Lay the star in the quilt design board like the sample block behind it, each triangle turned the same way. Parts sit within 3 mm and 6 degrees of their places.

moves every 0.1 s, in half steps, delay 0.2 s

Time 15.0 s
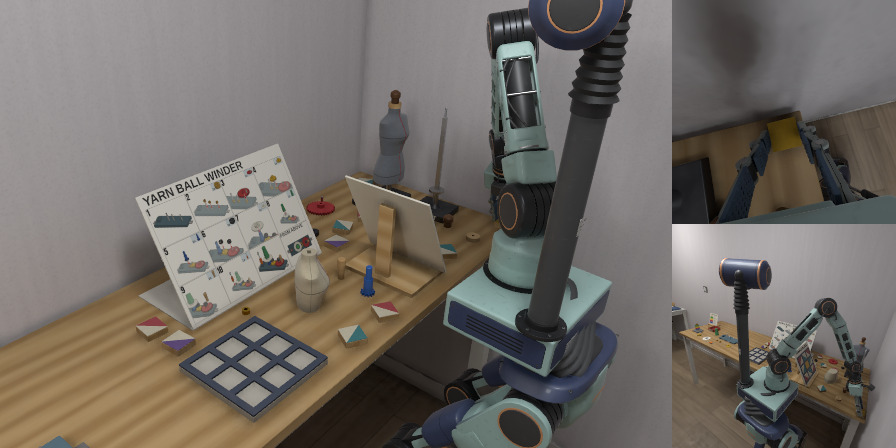C528 R622699634523593529578500438047e586561568

R482436498500492500500
R458432494500490500500
R436434493500486500500
R416446492500484500500
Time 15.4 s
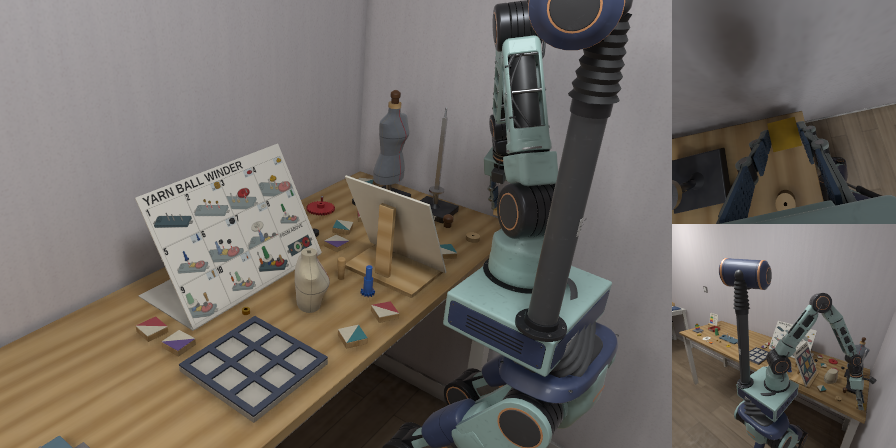C528 R616684633521593531582500443047e586554557

R405458489500484500500
R401472486498486500500
R395476486500486500500
R397480488500484500500
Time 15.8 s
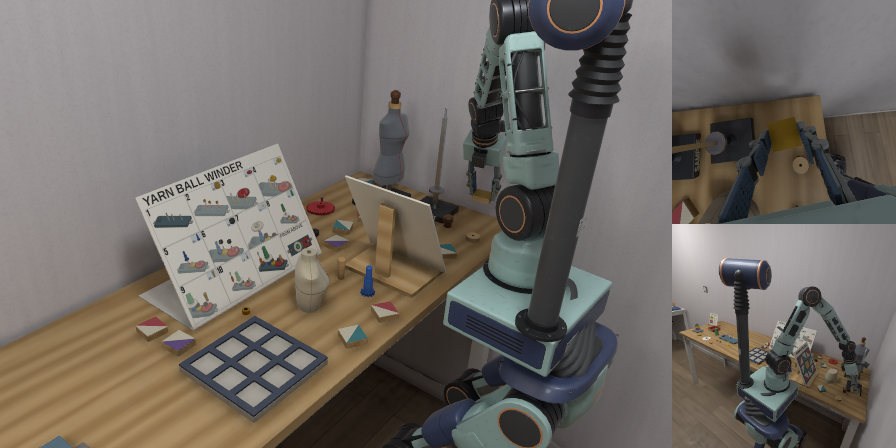C528 R597676631518593533587500452047e580550546

R395480486500484500500
R397480484500484500500
R398478482500484502500
R396476482500484502500
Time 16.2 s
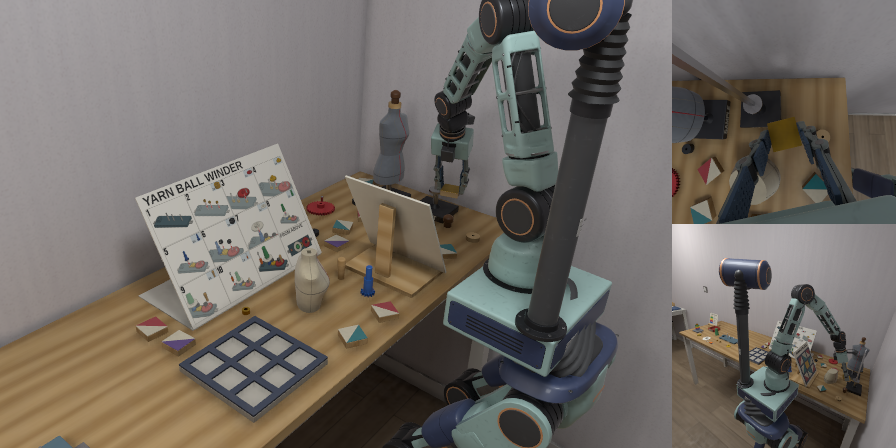C528 R575672628515592535593499462047e575548539

R400474482500484500500
R400470480500484500500
R400466476500484502500
R405464475500484502500
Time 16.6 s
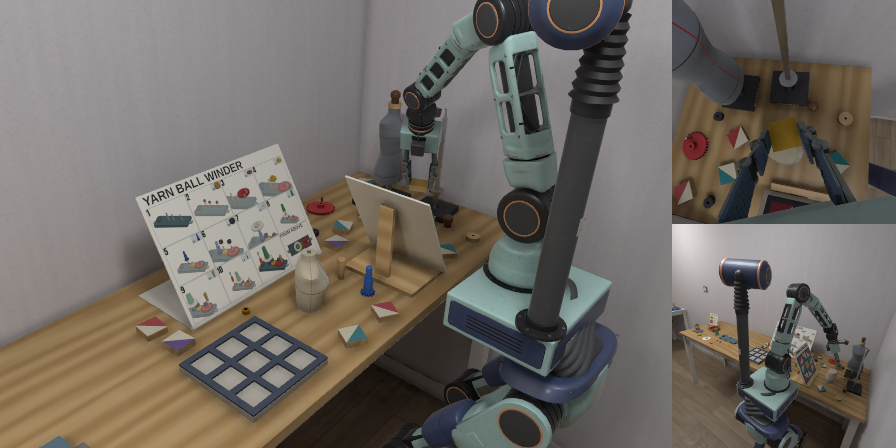C528 R552666624511592537597499474047e573548535

R403462470500484500500
R406460467500484500500
R408458463498484502500
R411458459498484502500
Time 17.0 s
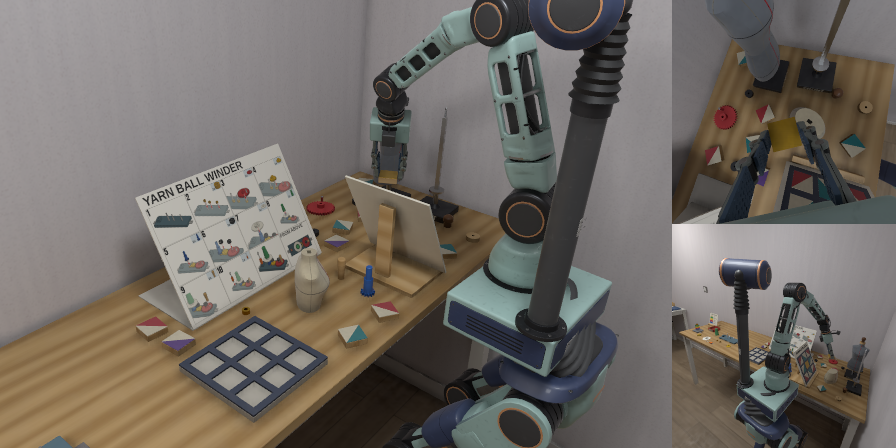C528 R531657618506592538599499485047e571547531

R414460454500484500500
R418460448500484500500
R423460443500484500500
R426462437500484502500
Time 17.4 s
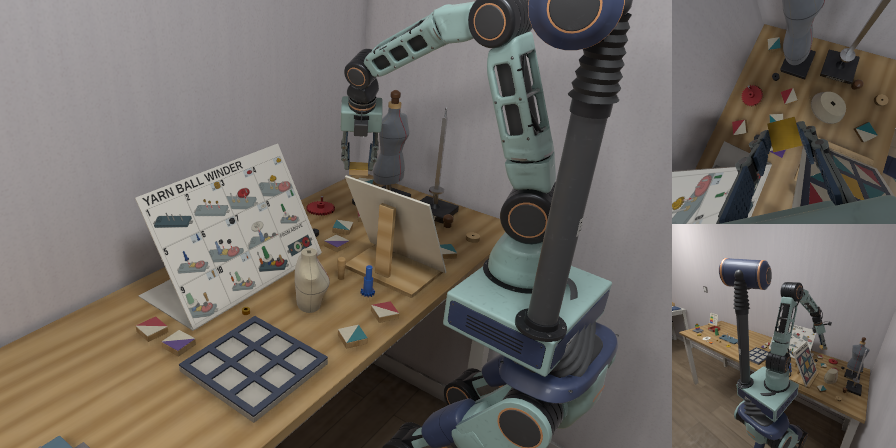C528 R511648608501593538600499498047e569547528

R429466432500484500500
R434468424500484500500
R439470419500484500500
R446474412500484502500
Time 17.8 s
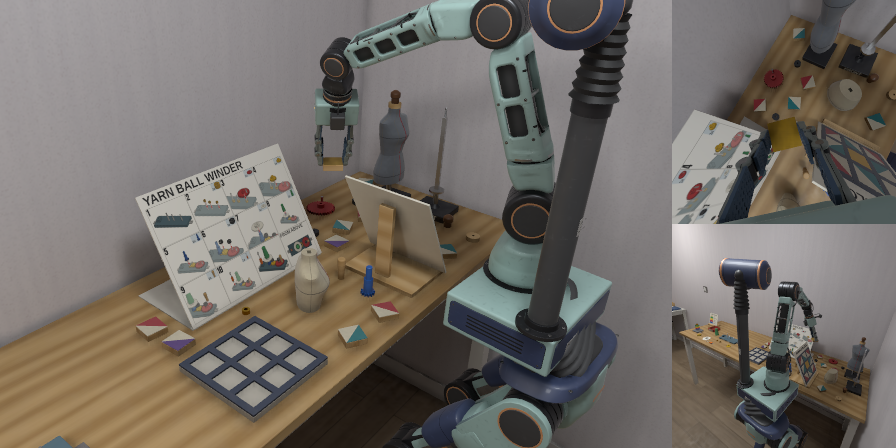C528 R495640594497593538600499510047e569547524

R450478408498484502500
R455482405498484500500
R459486401500484500500
R463490402500484500500
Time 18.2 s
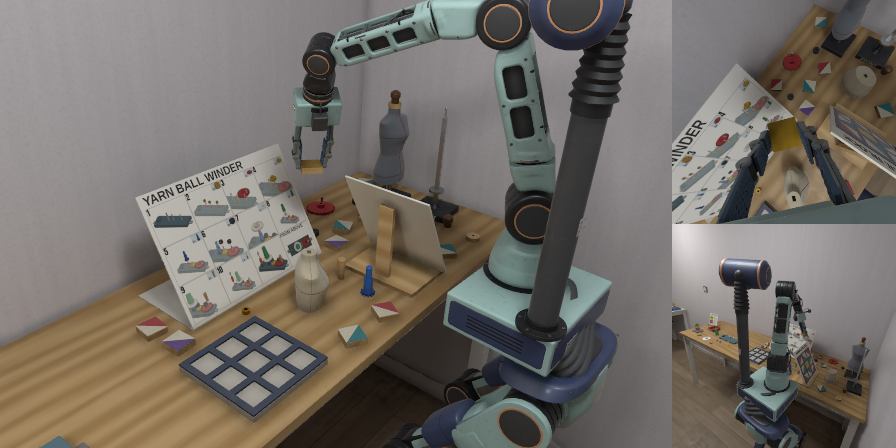C528 R484635574492593537598500522047e569546520

R468494399500484500500
R470500397498484500500
R474504397498484500500
R476508396500482500500
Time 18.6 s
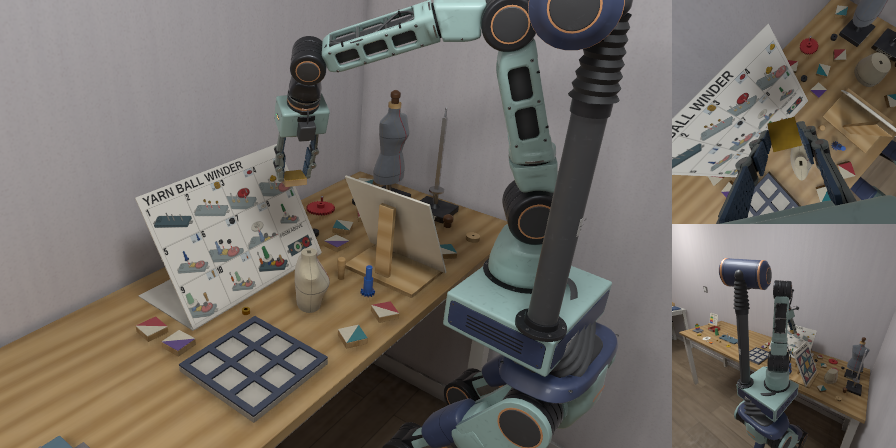C528 R476634551487592536594500534047e569546516

R478512396500482500500
R480518398498484500500
R480524398498484500500
R483530401500484500500
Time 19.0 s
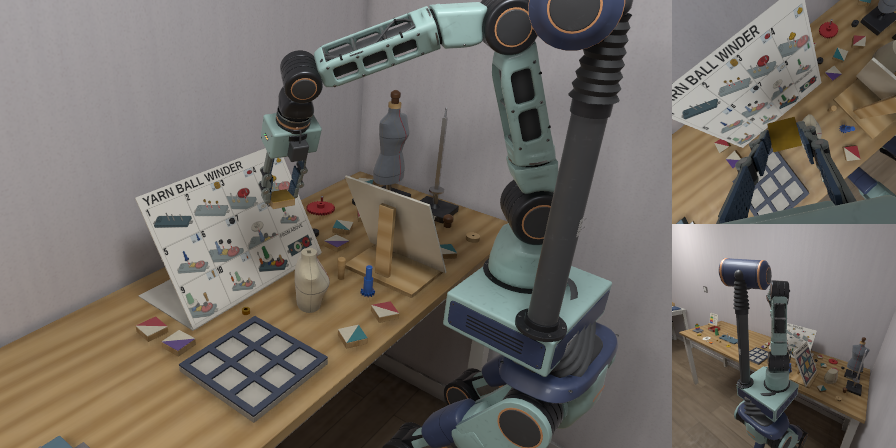C528 R471636529483593534589499545047e566547512

R485538401498484502500
R487546405498484502500
R488554410500484500500
R490564414500482500500
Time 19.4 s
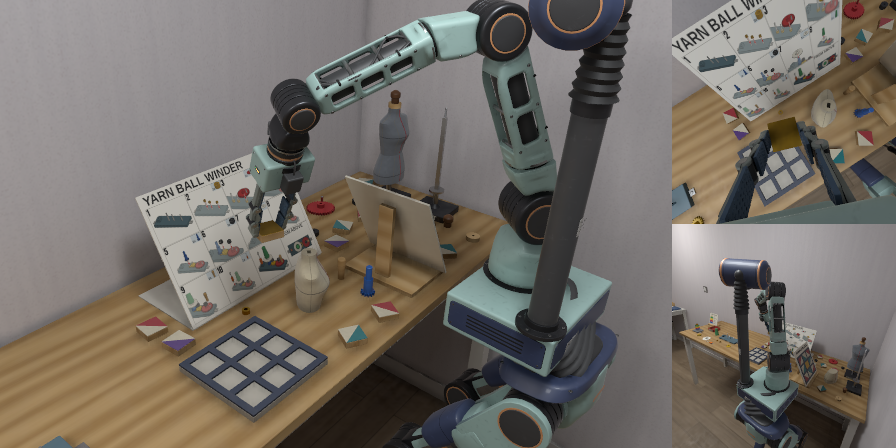C528 R467644507479593532583500556047e561549507

R492572424498482500500e462520483
R495580437498484500500
R495588445498484500500
R496592455498484502500
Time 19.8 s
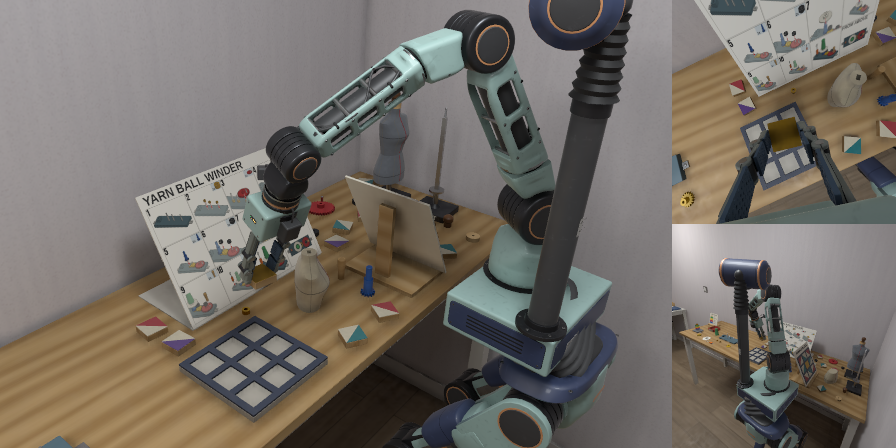C528 R464663489475593529574499567047e552554502

R498594467498484502500
R499588478500484500500
R500572488500488500500
R501556494498492500500
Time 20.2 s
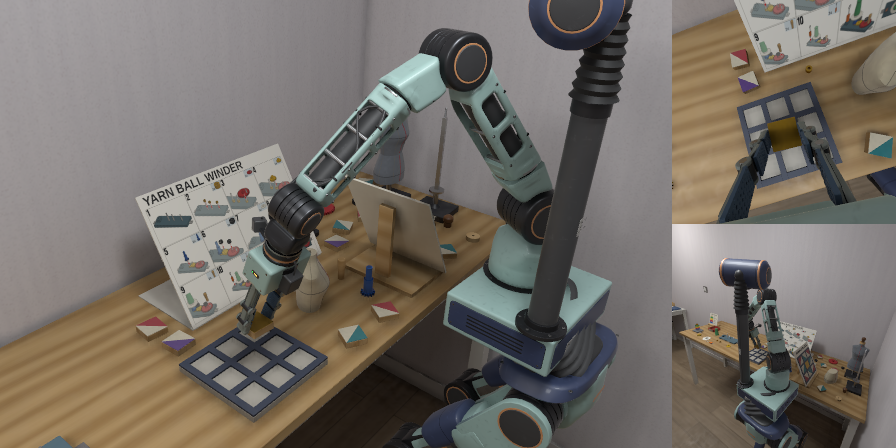C528 R464682482472593526566499575047e543560497

R500540498498494500500
R500524500
R500512500
hold
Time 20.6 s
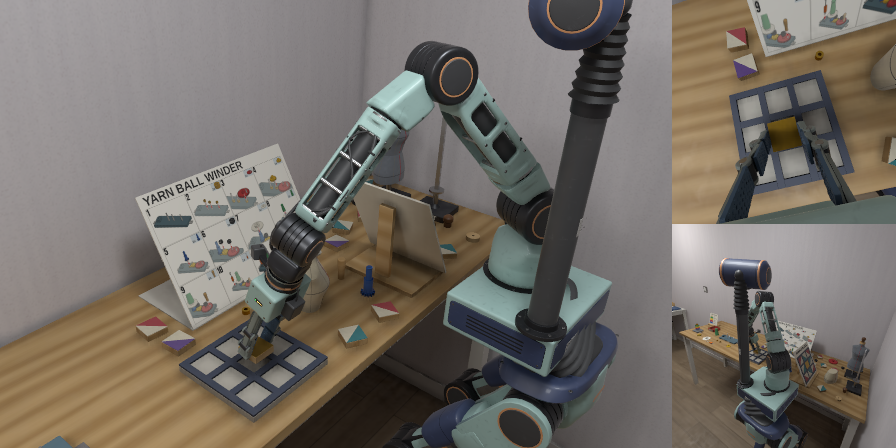C528 R464690481471593524563500578047e539564495

hold
hold
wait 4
R497504504
R495510505502500502500
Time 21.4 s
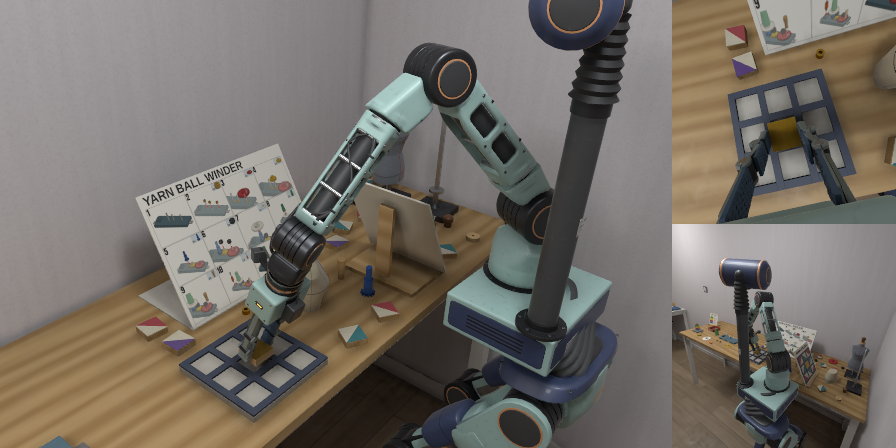C528 R464691481471593524563500577047e539564495

R493514505
R496514501
R496514501
R498514502
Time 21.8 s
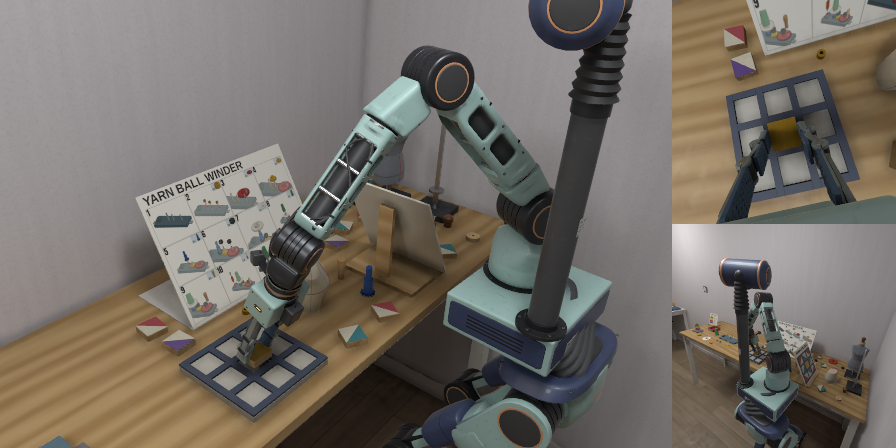C528 R462694483470592524563500577047e537566493

R500512500
R502508500
R500506500
R500504500
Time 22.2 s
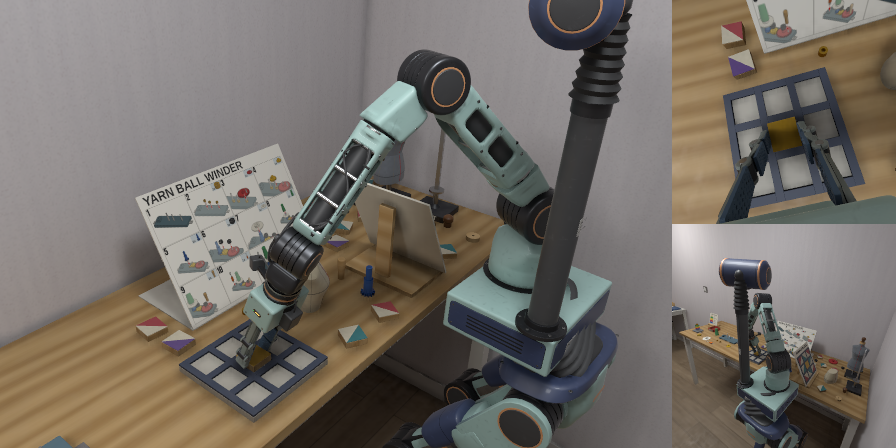C528 R462696483470592524563500577047e536567493

hold
hold
R500502500500500500510
hold
hold
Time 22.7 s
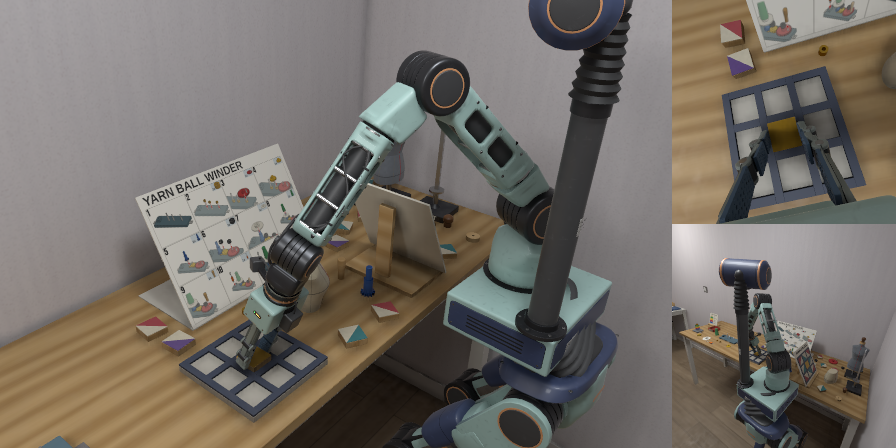C528 R462696483470592524563500578048e536567492

hold
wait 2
R500488500
R500474502
R499458510
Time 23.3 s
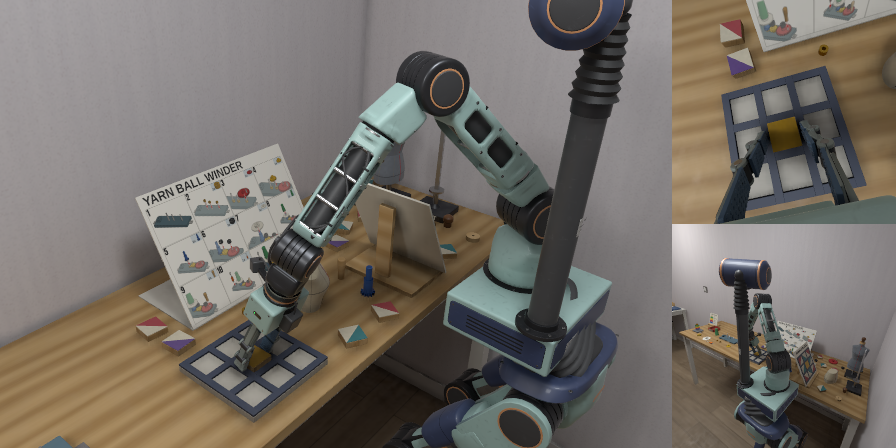C528 R462696483470592524563500578057e536567493

R497446524500498500509
R495440550500494500500
R494446572500492498500
R494454590500494498500
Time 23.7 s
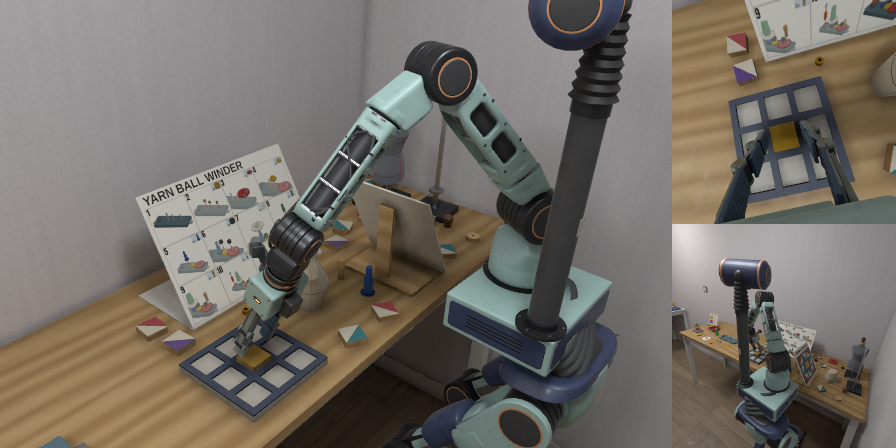C528 R462684488470592524561500579066e542561499

R493460596500494500500
R499466597500492500500
R500468601500492500500
R504472602500492500500
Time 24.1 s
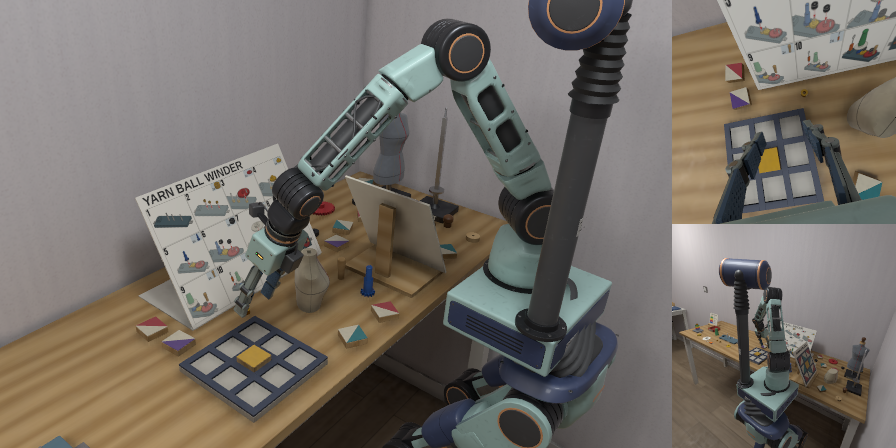C528 R461676506469592522557500582066e549555511

R506474604500492500500
R510474600500494500500
R514474601502494500500
R519476599502492500500
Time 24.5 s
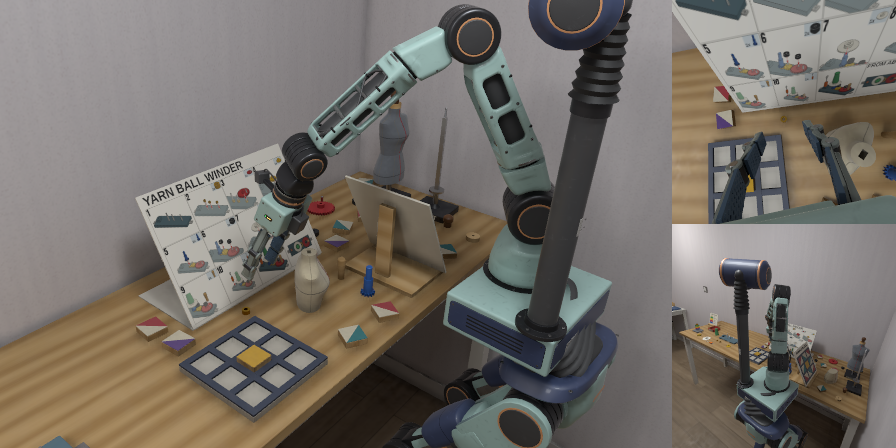C528 R463669532468593519552500585066e556551521

R520478602500492500500
R524480602500492500500
R529482599500492498500
R533484599502494498500
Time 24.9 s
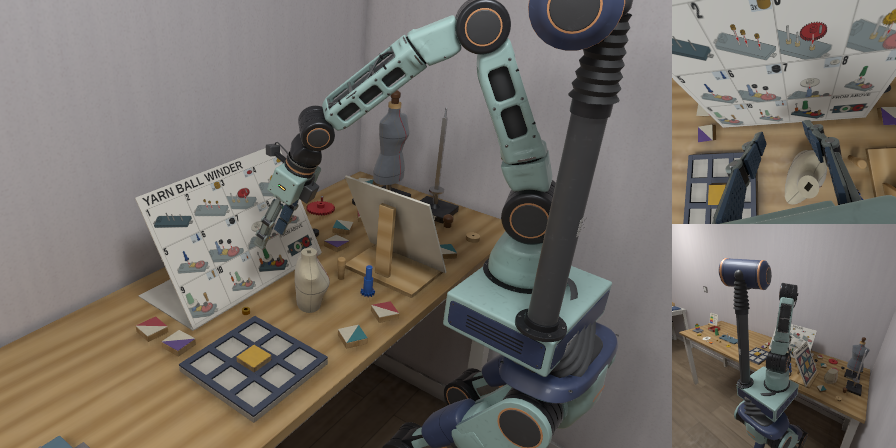C528 R468664553466593517547500588066e563550529

R533486595502494500500
R539488596500492500500
R543492595500492500500
R547496595500492500500
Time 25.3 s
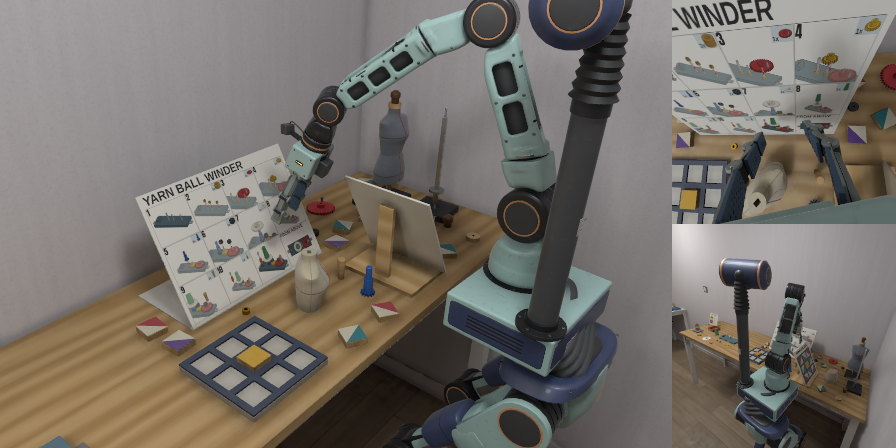C528 R475661572466593516543500590066e569549536

R550498592500492500500e528506542
R550504590502494500500e528508544
R554510592502494500500e524512544
R554520588500492500500e522516547
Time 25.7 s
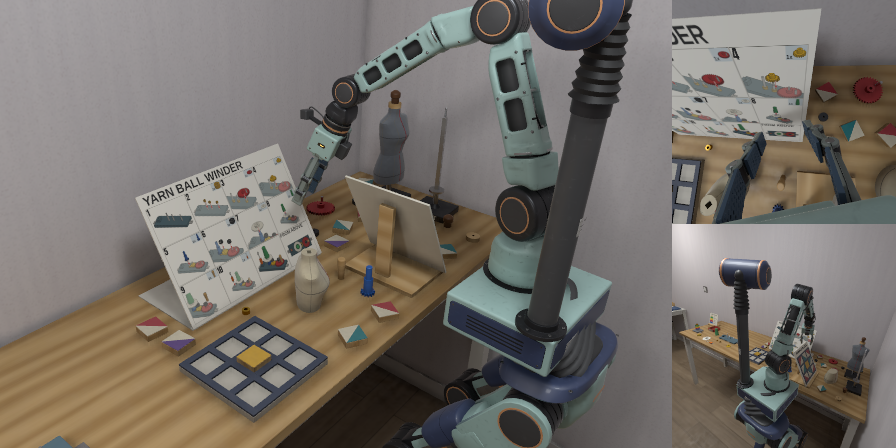C528 R488661595465593514537500593066e575550545

R553528584500492500500e521520551
R554542578502494498500e520524557
R549556569502494498500e518530561
R541570556500494500500e512536562
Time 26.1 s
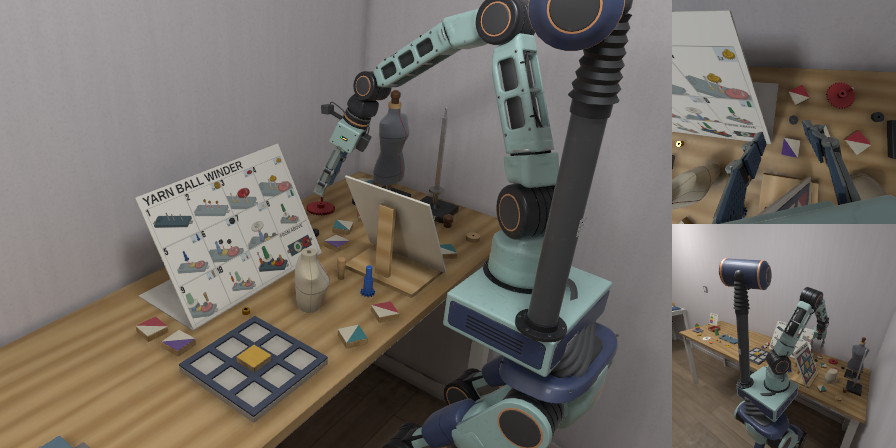C528 R498666612464593512532500595066e580555557

R532582545500494500500
R520578527502494500500
R512570516502496500500
R507556507
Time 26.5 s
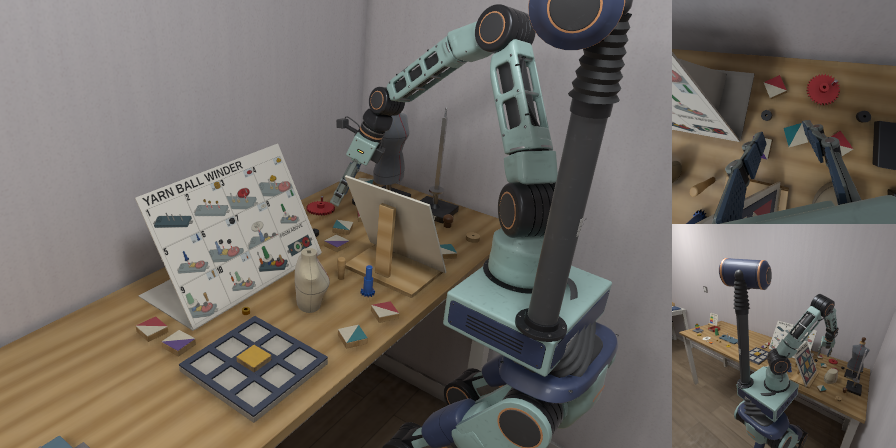C528 R507682623464593510527500596066e582564570

R501538504500498500500
R500522500
R500512500
R500506498
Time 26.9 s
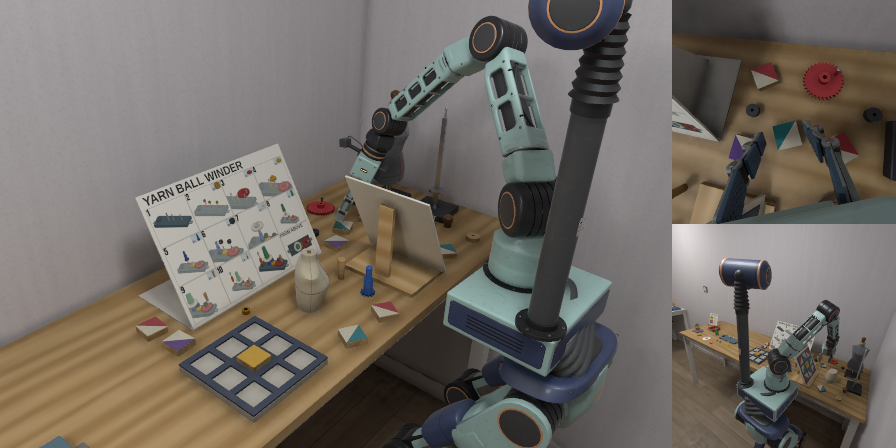C528 R508693625464593509524500597066e581569576

hold
hold
hold
hold
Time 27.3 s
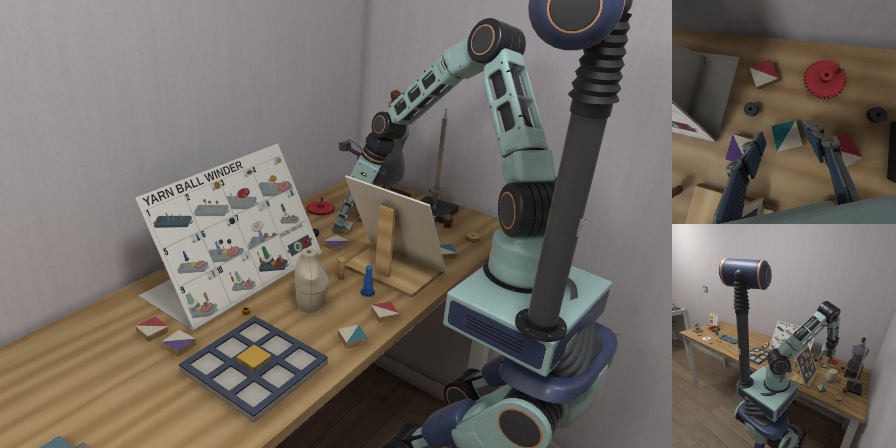C528 R508694624464593509525500597066e581569576

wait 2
R500508502500500500493
R502516502
R502522500
R502524500
R500520500
R500514500500502500479
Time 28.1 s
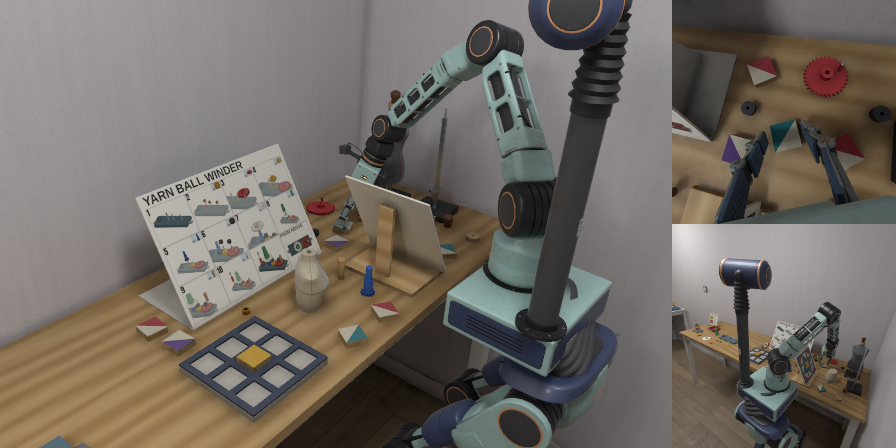C528 R508698625464593509524500597059e580571578

hold
R500500500
hold
hold
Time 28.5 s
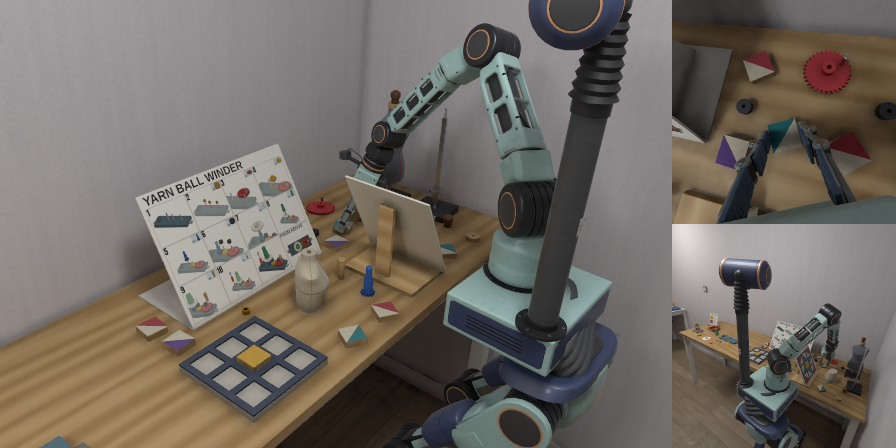C528 R508700625464593509525500597047e580572579

R500486500500500500490
R500470500
R498450498
R497432495500502500500
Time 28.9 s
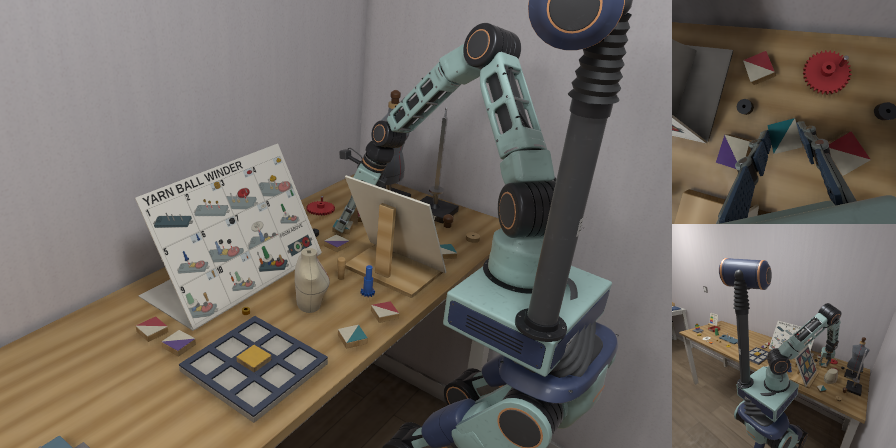C528 R508697625464593509525500597047e581570577

R494414487500506500500
R487402478500506500500
R479406465500506500500
R470412453500506500500
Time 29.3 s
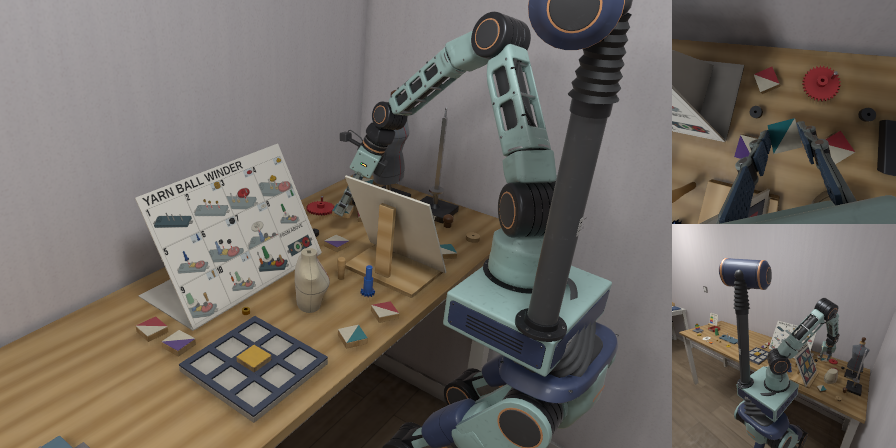C528 R507679622464593511529500596047e582560566

R464426440500506500500
R455436429498508500500
R450454422498508500500
R447468416500506500500
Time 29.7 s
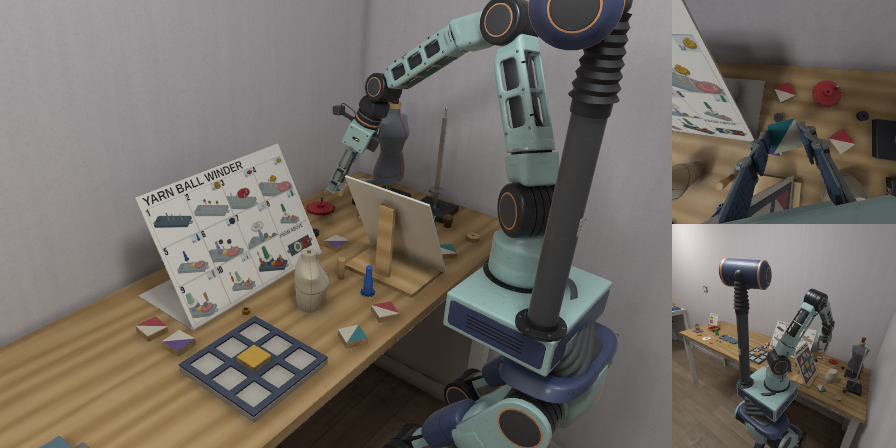C528 R500663611464593513533499594047e580552551

R446482412500506500500
R444490411498506502500
R442498411498506502500
R442502411500506502500
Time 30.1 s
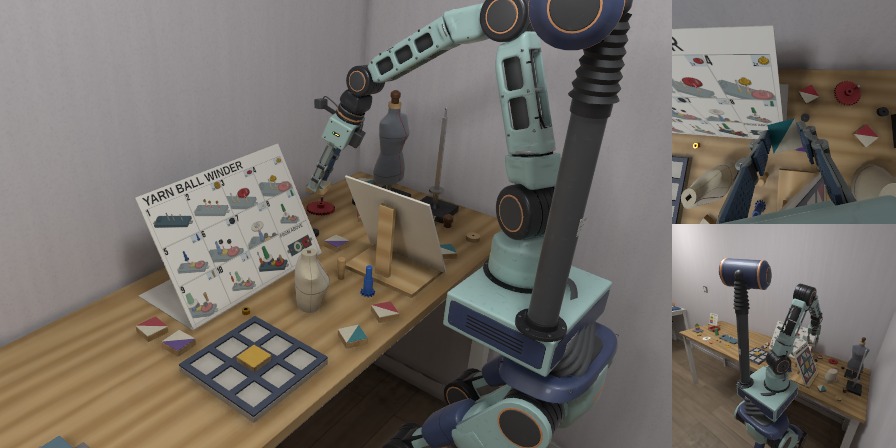C528 R488657593465593515538500592047e576549540

R442506409500508500500
R444510409500508500500
R444514409500508502500
R448518406500508502500
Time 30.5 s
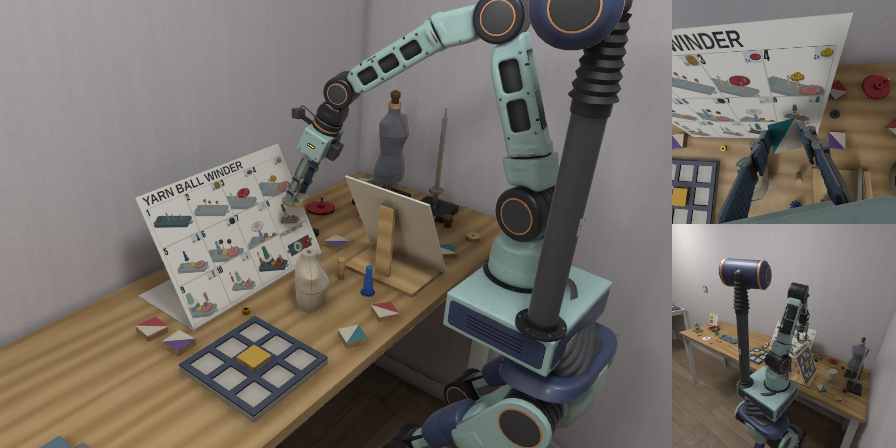C528 R473658571466592517544500590047e569549534

R463526402498508500500
R479530402498508500500
R493532402500508502500
R502536401500508502500
